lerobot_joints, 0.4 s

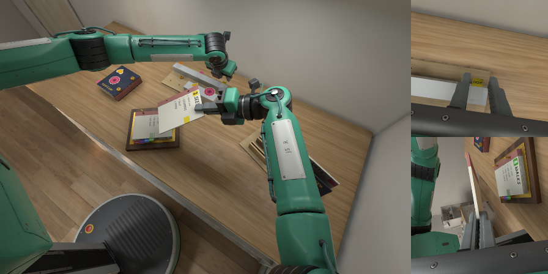R joints 70 38 -79 83 -35 76 -5, 568 -77 212, -47 81 -35, 26 -25 -93, 3. L joints 71 5 -76 47 47 -71 56, 831 51 70, 41 8 -91, 19 -98 1, 27. Torso joints 663. Base. Camera 344 -337 659, 33 36 -87, 70 -71 -3
{"right_j1.pos": 70.0, "right_j2.pos": 38.5, "right_j3.pos": -78.9, "right_j4.pos": 82.7, "right_j5.pos": -35.4, "right_j6.pos": 76.2, "right_j7.pos": -4.8, "right_grip.pos": 3, "left_j1.pos": 70.9, "left_j2.pos": 4.6, "left_j3.pos": -75.8, "left_j4.pos": 47.1, "left_j5.pos": 47.4, "left_j6.pos": -70.9, "left_j7.pos": 56.2, "left_grip.pos": 25, "t1.pos": 663.2, "forward.pos": 0.0, "left.pos": 0.0, "turn_left.pos": 0.0}

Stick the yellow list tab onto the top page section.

{"right_j1.pos": 60.3, "right_j2.pos": 33.1, "right_j3.pos": -79.3, "right_j4.pos": 83.6, "right_j5.pos": -31.3, "right_j6.pos": 66.2, "right_j7.pos": -2.0, "right_grip.pos": 0, "left_j1.pos": 70.9, "left_j2.pos": 4.6, "left_j3.pos": -75.8, "left_j4.pos": 47.1, "left_j5.pos": 47.4, "left_j6.pos": -70.9, "left_j7.pos": 56.2, "left_grip.pos": 25, "t1.pos": 663.2, "forward.pos": 0.0, "left.pos": 0.1, "turn_left.pos": 0.0}
